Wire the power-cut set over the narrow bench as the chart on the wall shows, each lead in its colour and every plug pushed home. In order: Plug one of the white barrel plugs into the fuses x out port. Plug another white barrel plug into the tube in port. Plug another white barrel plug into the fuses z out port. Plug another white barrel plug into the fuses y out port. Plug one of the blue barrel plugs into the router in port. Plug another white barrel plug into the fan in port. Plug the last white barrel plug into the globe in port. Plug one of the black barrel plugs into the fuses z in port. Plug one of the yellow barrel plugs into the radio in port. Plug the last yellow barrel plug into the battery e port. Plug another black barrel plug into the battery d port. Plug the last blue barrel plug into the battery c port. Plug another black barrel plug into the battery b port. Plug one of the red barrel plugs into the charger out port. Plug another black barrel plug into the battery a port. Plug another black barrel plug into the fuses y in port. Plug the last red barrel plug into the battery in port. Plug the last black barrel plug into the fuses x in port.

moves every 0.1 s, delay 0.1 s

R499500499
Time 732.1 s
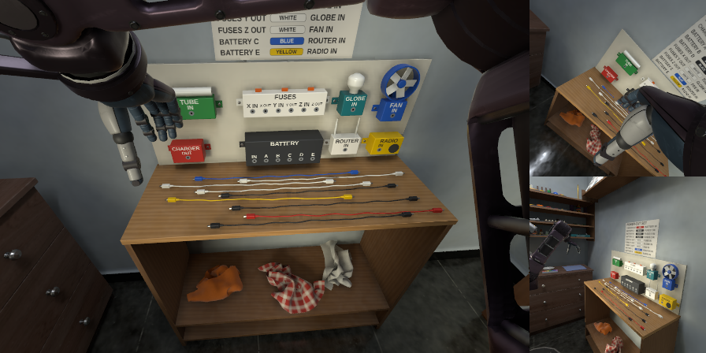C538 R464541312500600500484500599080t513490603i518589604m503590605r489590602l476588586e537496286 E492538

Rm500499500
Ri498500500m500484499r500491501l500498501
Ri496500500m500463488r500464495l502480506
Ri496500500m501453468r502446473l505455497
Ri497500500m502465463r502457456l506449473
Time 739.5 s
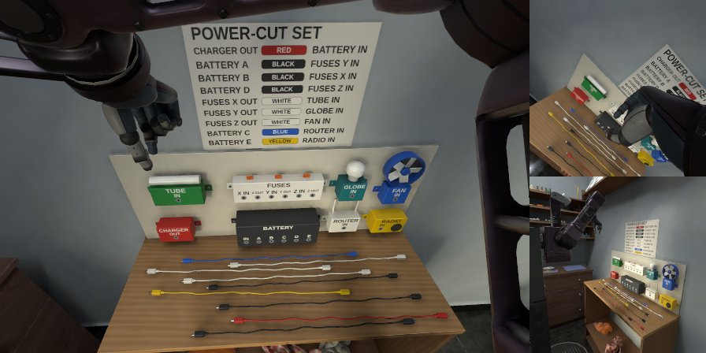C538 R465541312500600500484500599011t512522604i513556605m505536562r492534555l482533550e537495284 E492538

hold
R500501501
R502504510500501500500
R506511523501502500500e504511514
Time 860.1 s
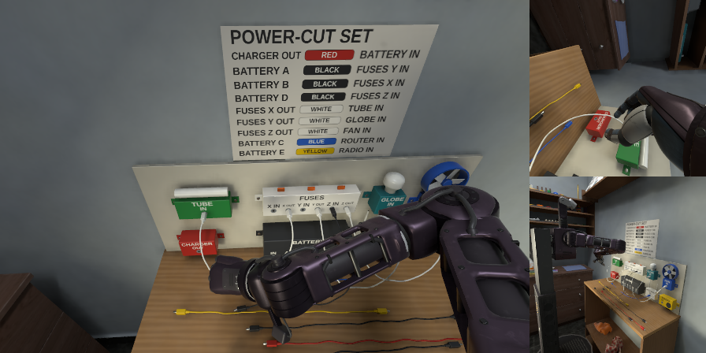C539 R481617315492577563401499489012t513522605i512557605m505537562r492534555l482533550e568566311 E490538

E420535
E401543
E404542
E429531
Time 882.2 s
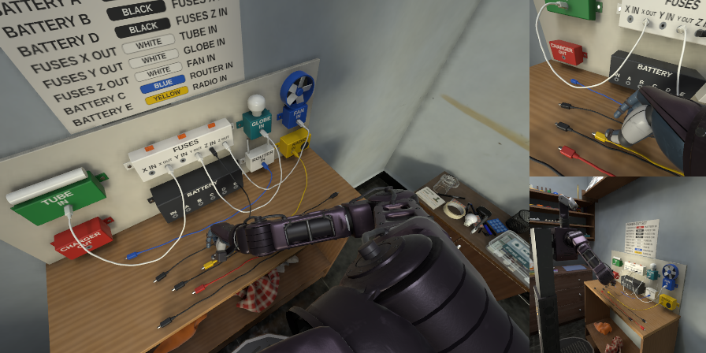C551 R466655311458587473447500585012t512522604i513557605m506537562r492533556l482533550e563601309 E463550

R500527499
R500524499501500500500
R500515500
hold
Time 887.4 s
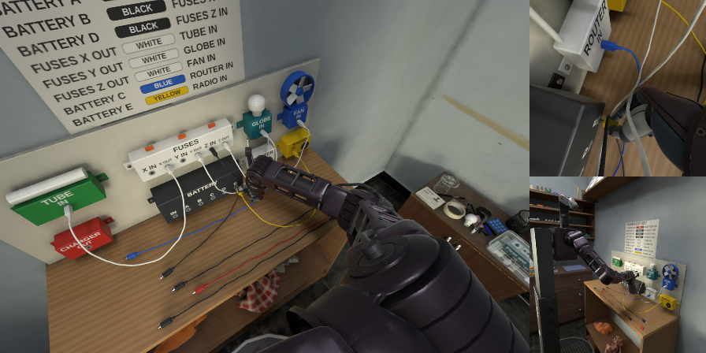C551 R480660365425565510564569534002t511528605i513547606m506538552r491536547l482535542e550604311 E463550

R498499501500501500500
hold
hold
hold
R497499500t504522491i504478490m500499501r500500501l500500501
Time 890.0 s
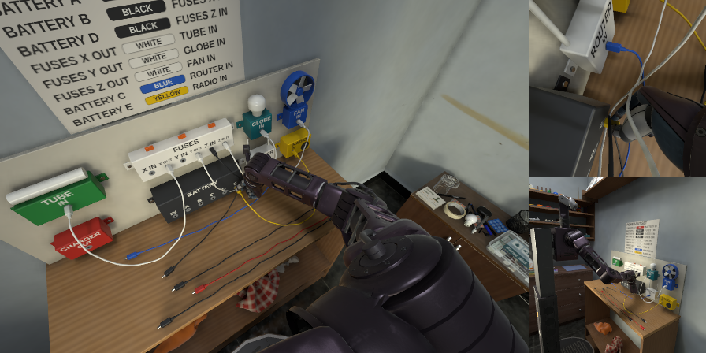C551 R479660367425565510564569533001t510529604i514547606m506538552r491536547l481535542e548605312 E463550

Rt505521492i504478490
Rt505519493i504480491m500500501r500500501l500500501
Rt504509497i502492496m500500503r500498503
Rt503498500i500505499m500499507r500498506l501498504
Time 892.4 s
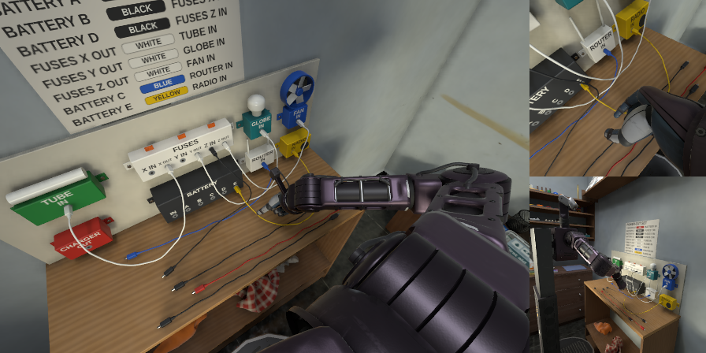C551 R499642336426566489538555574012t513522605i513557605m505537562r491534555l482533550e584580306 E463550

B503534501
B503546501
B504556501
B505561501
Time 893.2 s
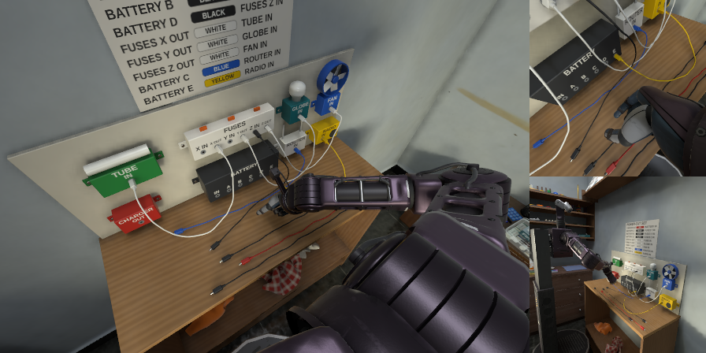C550 R500642336426567490539554574012t513522605i513557605m505537562r491534555l482533550e586580307 E463550

B502525500
hold
hold
hold
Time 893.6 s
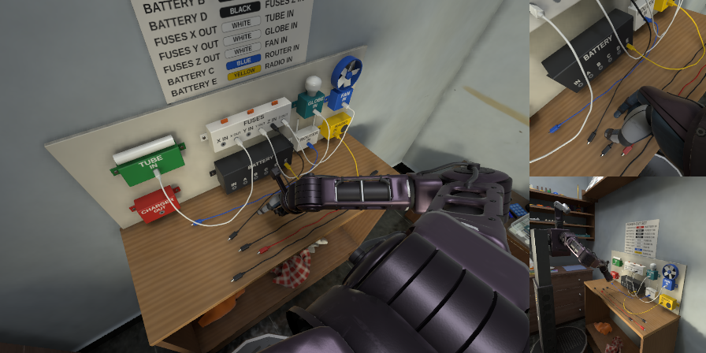C550 R500641336426567490539554575012t513522605i513557605m505537562r491534555l482533550e587580307 E463550

hold
hold
R495499497
R490503493502497500500
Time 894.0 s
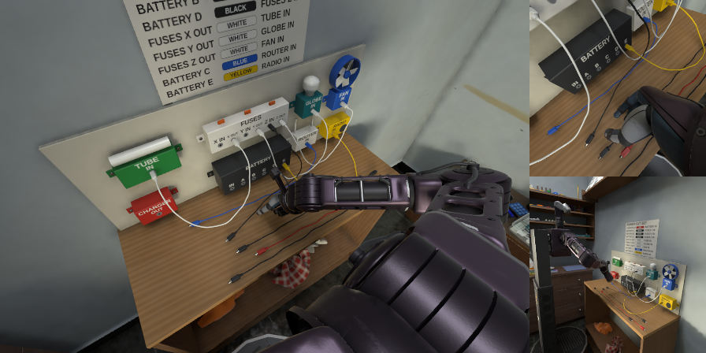C551 R500641336426566490538555575012t513522605i513557605m505537562r491534555l482533550e585580306 E463550

R483506488504492500500
R478507486507485499500
R478506487510479499500
R481507489512476499500
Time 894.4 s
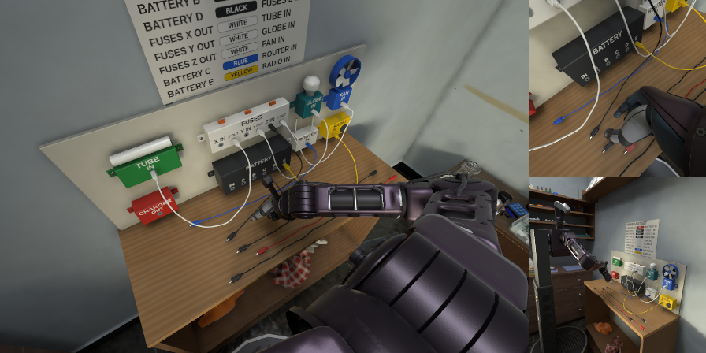C551 R492644331429568482524547585012t513522605i513557605m505537562r491534555l482533550e582587305 E463550

R484508490512475499500
R485509492512475499500
R486509494512476499500
R488511495512476499500
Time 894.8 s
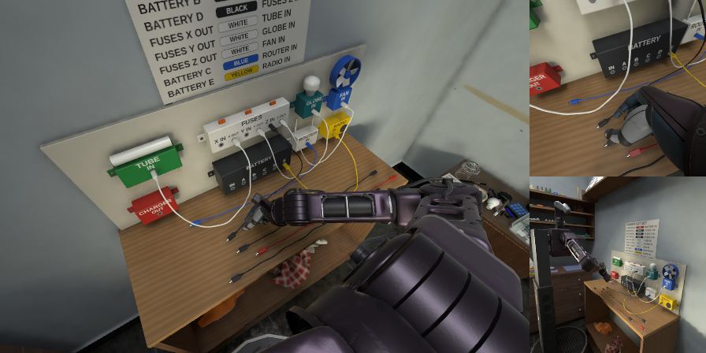C551 R487648327438573471493532595012t513522605i513557605m505537562r491534555l482533550e579589306 E463550

R490512496512475499500
R492514499512475499500
R494515501512475499500
R495516503512475499500
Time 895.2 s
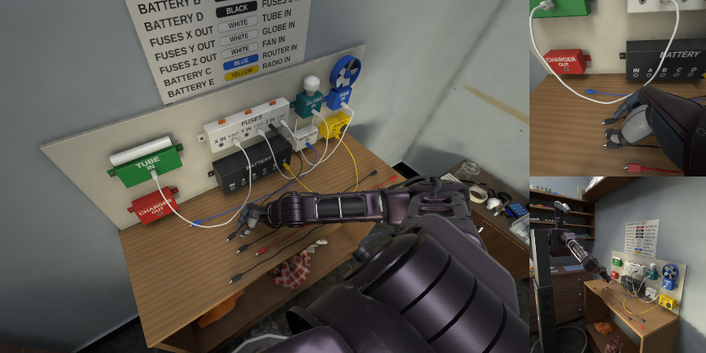C551 R484653326448578465465518592012t513522605i513557605m505537562r491534555l482533550e576590309 E463550

R494517505512475499500
R492517509512475499500
R490516512511476499500
R489513517508483500500
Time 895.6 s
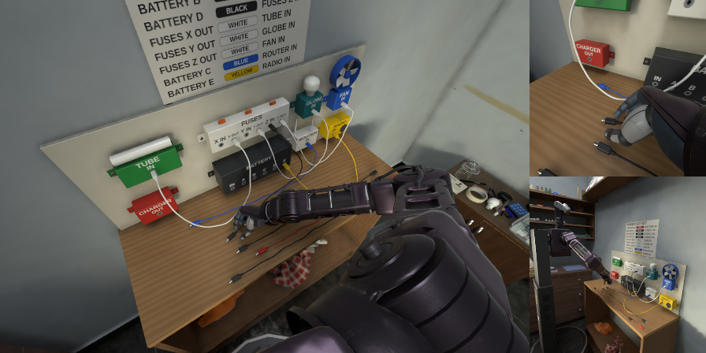C551 R481661329463585462432503573012t513522605i513557605m505537562r491534555l482533550e568587317 E463550

R489510518505491500500
R493505512
hold
R500500499
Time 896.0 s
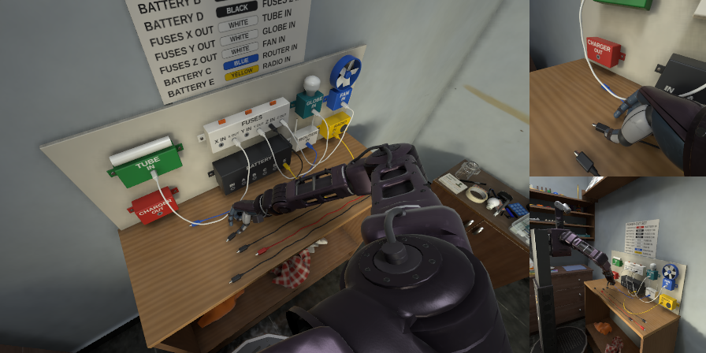C551 R478663334466586463426500567012t513522605i513557605m505537562r491534555l482533550e560583322 E463550

hold
hold
hold
R496509495500501499500
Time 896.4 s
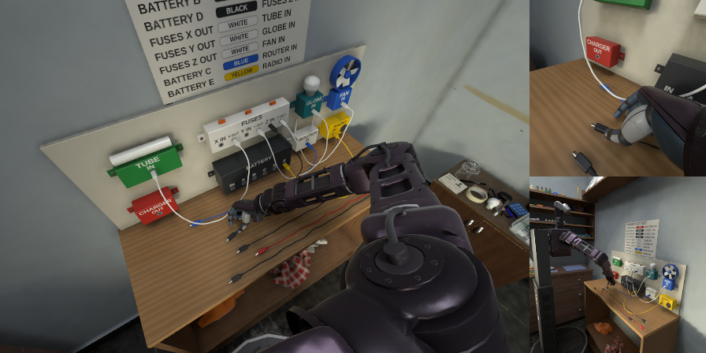C551 R478664334466586463426500568012t513522605i513557605m505537562r491534555l482533550e560583322 E463550

R494518491
R494519490
R495514493t500505500i500496500
R497508496
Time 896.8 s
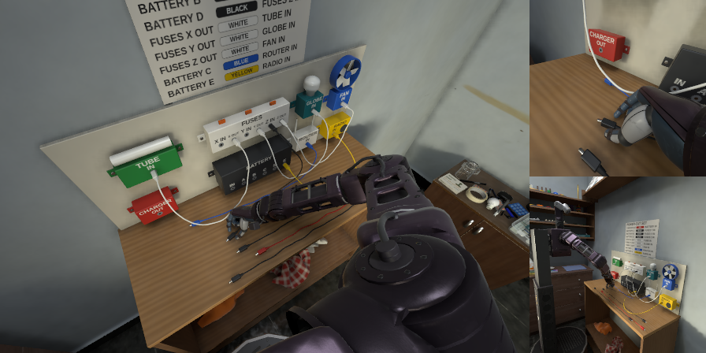C551 R477670331466587463427501568011t513523605i513556605m505537562r491534555l482533550e558590320 E463550

R498505498t500505500i500495500
Rt499505500i500495500
Rt499505500i500495500
Rt499505500i500495500
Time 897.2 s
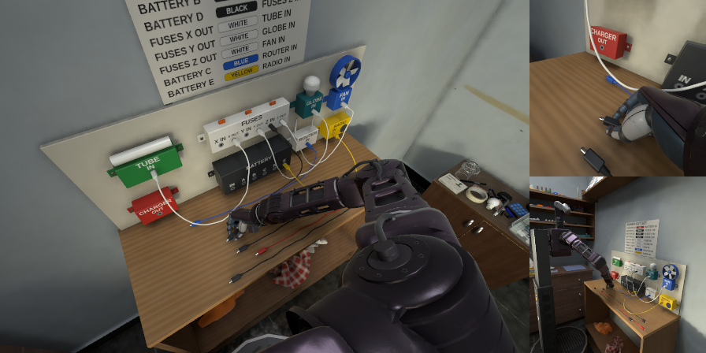C551 R476671331466587463427500568003t513528605i513551606m505537562r491534555l482533550e557591319 E463550

Rt499502499i500498499
Rt500508498i501493498m500500499r500500499
R500494497500501500500t500513496i502488496m500500497r500500497l501500498
R502481493500503500500t500516495i502486495e518499492
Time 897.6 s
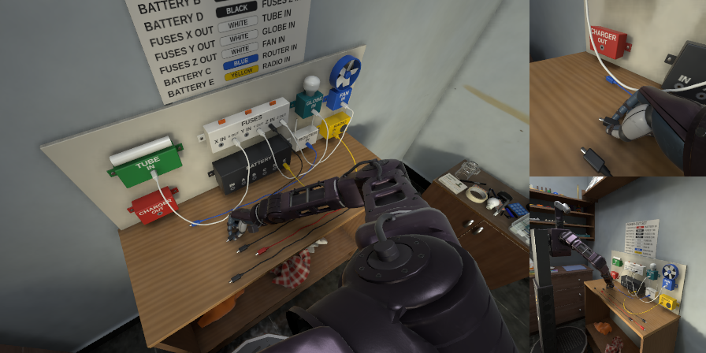C551 R476671331466587463427501568001t513529605i513549606m505537561r491534554l482533549e559591319 E463550

R509469488499509500500t500513496i502488496m500500497e532498483
R517462484498516501500t500509498i501492498m500500497r500500498l501500498
R527466490498522501500t501510497i502491497r500500498
R535475503498526501500t501511496i502489496m500500497r500500498l500500498
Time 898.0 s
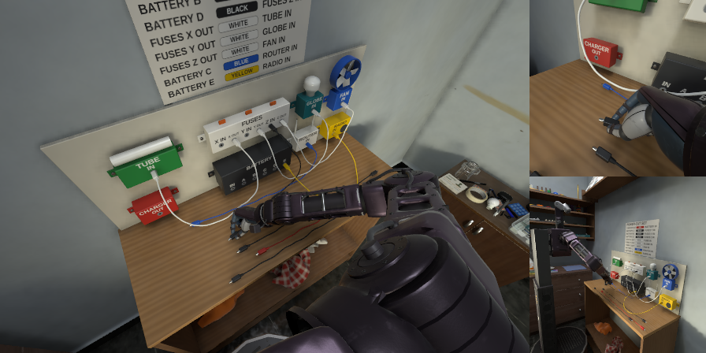C551 R482658327459586469442502581001t512529605i513549606m505537558r492534552l483533547e573591310 E463550

R538486514497527501500t501513496i502487496r500500498l500500498
R537493518496527501500t501514495i502486495m500500498r500500498
R535495519496526501500t501515495m500500498r500500498l500501498
R533496518497527501500m500500498r500501498e516494485
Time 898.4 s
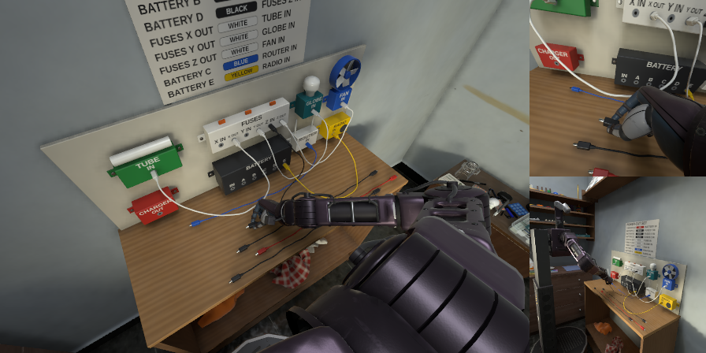C551 R499653335448584483479506598001t512530605i513549606m505537555r492534549l482534544e584588302 E463550

R532496517497527501500m500500498e513496487
R531497517497527501500e511497488
R530497517497526501500e508498489
R530497518497527501500e506499491
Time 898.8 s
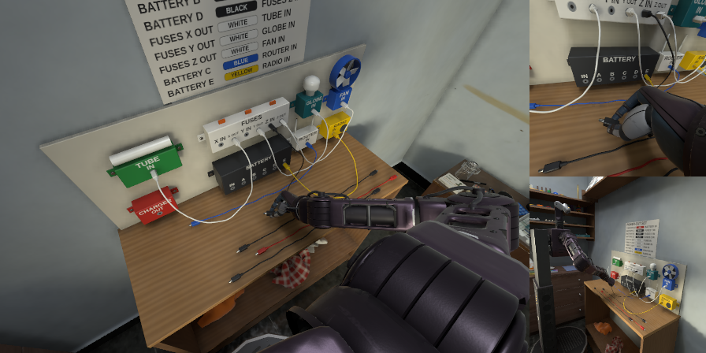C551 R511651343444583500515511598001t512530605i514549606m505537553r492534548l482534544e589586297 E463550

R529498519497527501500m500501499r500501499l500501499
R527499522497527501500
R523501526497527500500
R519503531496527500500
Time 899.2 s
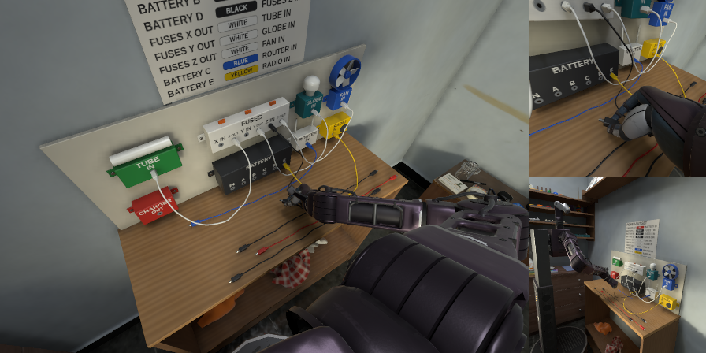C551 R521651352445582515546514588001t512530605i514549606m505538553r492535547l482535543e589588295 E463550

R511506537497527501500
R501510542497527501500e466531512
R491514542497525500500e457531519
R483516539497521500500e450529522
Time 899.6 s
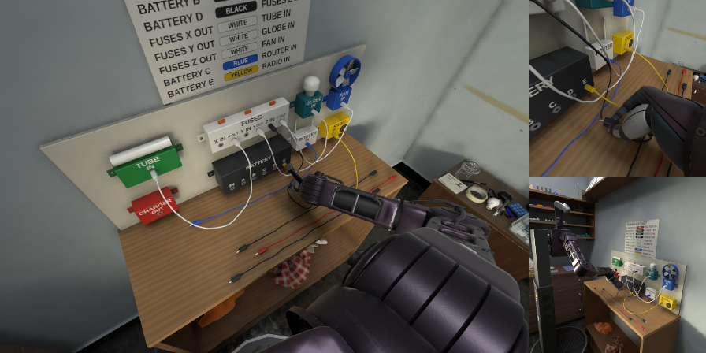C551 R522655369452583530574519565001t512530605i514549606m505538553r492535547l482535543e577599299 E463550

R480514533498516500500e453523518
R481511526499509500500
R486507517
R493503508
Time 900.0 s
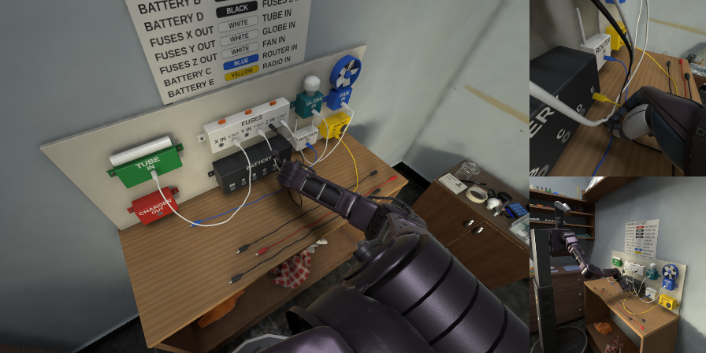C551 R516660380457583535583521552001t512530605i514549606m505538553r492535547l482535543e562606304 E463550

Rt502513496i502488496r500501499
Rt501509497i501492497r500501500
Rt501508498i501493498m500499502r500500501l500500501
Rr500499502l500499502
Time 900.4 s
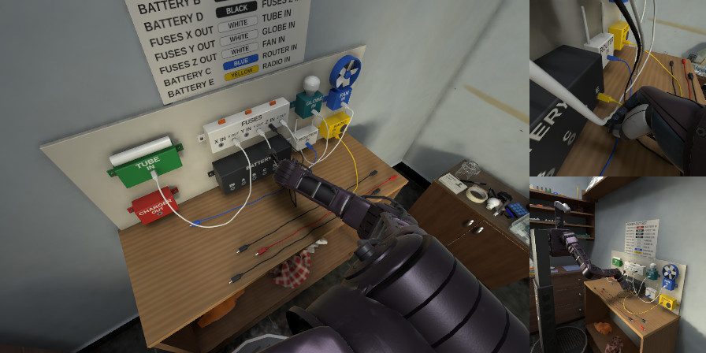C551 R515660380457583535583521552001t512529605i513550606m505537554r492536548l482535543e561606304 E463550

Rm500499503
Rr500500502
hold
hold
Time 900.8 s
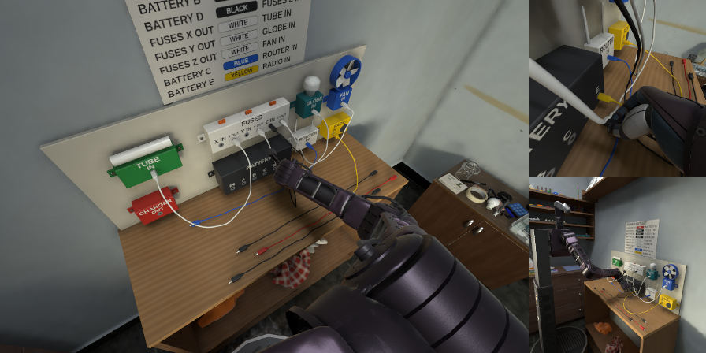C551 R515660380457583535583521552001t512530605i514550606m505537556r492535550l482534545e561606304 E463550

hold
hold
hold
hold
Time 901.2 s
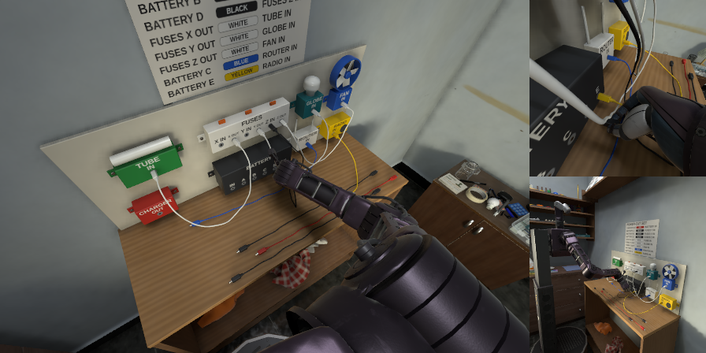C551 R515660380457583535583521552001t512530605i514550606m505537556r492535550l482534545e561606304 E463550

R496500506501505500500
R492501512501509501500
R490501512501508501500
R493500508
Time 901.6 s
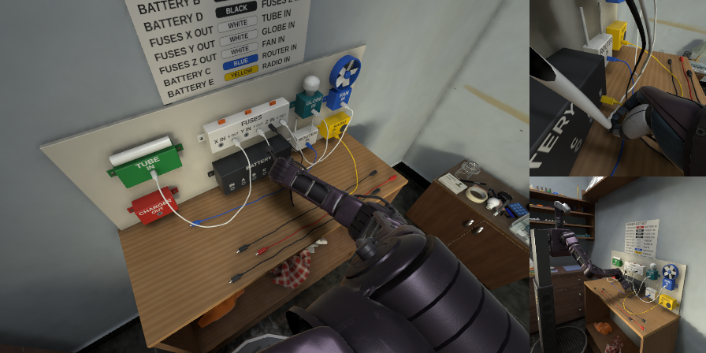C551 R513660384459583539586521546001t512530605i514550606m505537556r492535550l482534545e555608306 E463550

R496499506
R496498504
R497499502
Rt502508498i501491497
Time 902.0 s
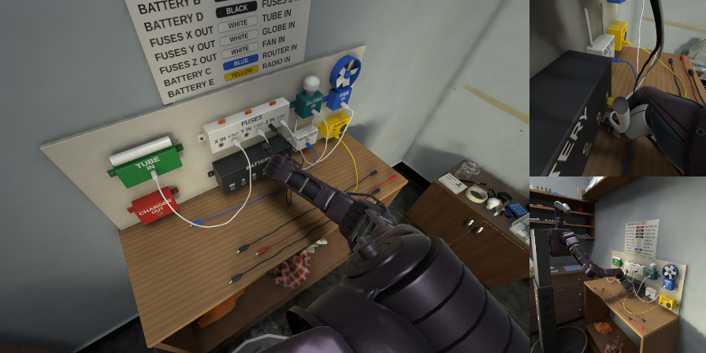C551 R512660386460583540587521545001t511530605i514550606m505537556r492535550l482534545e552608307 E463550

Rt502510497i501489496
Rt502511497i502488496m500501499r499500499
Rt502512496i502488496m500501498r499500498l500501499
R498499500t504521492i504480491m500500499
